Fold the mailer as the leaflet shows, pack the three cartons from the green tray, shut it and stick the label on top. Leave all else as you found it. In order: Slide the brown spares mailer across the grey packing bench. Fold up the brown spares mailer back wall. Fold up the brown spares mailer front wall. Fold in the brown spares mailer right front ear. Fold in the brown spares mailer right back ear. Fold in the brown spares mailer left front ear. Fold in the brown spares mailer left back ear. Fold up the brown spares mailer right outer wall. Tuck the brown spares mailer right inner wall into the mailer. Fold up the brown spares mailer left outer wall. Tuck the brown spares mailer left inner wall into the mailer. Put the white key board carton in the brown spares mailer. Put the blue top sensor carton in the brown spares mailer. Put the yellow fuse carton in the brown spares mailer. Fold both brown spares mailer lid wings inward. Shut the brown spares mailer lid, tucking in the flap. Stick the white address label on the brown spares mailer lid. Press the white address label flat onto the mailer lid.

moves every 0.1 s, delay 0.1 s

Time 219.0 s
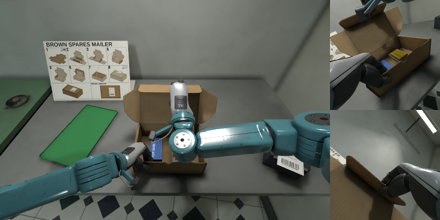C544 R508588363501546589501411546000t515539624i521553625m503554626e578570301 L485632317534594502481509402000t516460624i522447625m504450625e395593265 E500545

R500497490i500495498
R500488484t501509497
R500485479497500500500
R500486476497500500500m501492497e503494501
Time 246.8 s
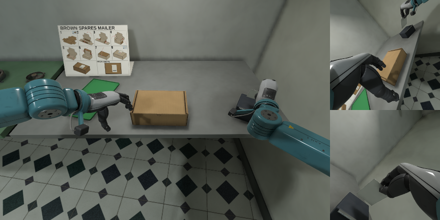C544 R589594370538565566533424556000t515542623i521552625m504553625e614580270 L461600343512598517441521422084t515503624i521404625m504404626e380551276 E500545

R467493473500488500500
R463499476500484500500
R461500478500483500500
R460501478500482500500
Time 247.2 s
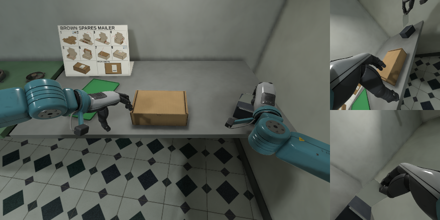C544 R574591359526565572522424561000t515542623i521552625m504553625e617580266 L461600343512598517441521422084t515503624i521404625m504404626e380551276 E500545

R460502478500482500500t502511496i499489495e505497494
R461501478500482500500
R464500480500483500500
R477501487500489500500
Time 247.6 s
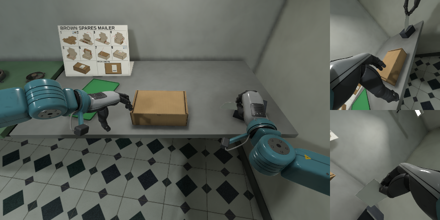C544 R557592350507564576506424564000t515542623i521552625m504552625e619579264 L461600343512598517441521422084t515503624i521404625m504404626e380551276 E500545

R491501495
hold
hold
hold
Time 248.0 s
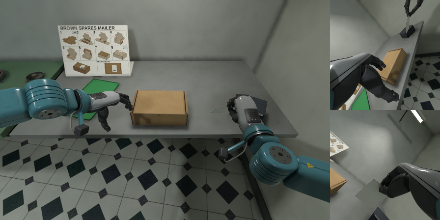C544 R553592347502564577501423564000t515542623i521552625m504552625e619580263 L461600343512598517441521422084t515503624i521404625m504404626e380551276 E500545

hold
hold
R501500501
hold
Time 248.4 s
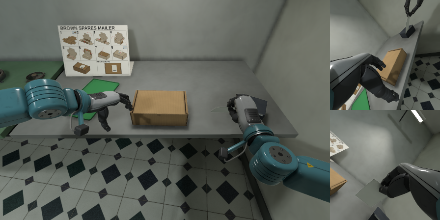C544 R553592347502564577502423564000t515542623i521552625m504552625e619579263 L461600343512598517441521422084t515503624i521404625m504404626e380551276 E500545

hold
hold
B504500500
B516500500
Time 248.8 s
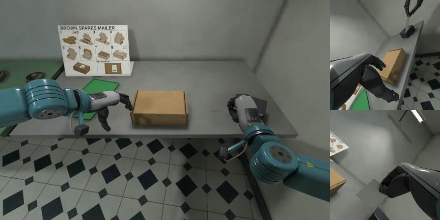C544 R553592348502564577502423564000t515542623i521552625m504552625e619579264 L461600343512598517441521422084t515503624i521404625m504404626e380551277 E500545

B531501500
B545501500
B553501499
R500500501 B555501499
